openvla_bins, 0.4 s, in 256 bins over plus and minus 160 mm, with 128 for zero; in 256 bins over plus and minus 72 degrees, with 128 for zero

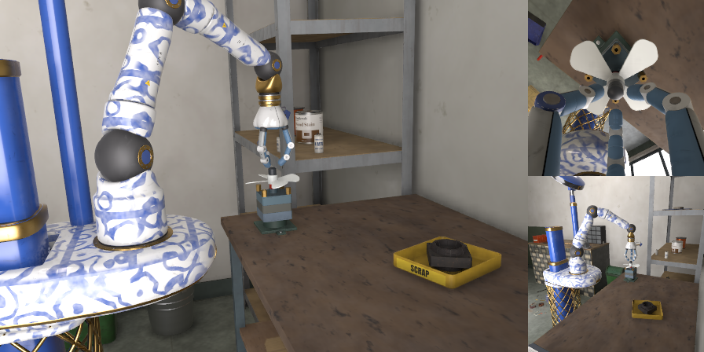R 22 -41 1268, 4 98 21, 49 16 -85, 31, tips 0 -24 146, 20 12 146, -20 11 146. Base. Camera 420, -5 -98 -21

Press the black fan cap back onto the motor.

129 139 131 128 128 128 62 128 128 129 128 128 128 128 128 128 128 128 128
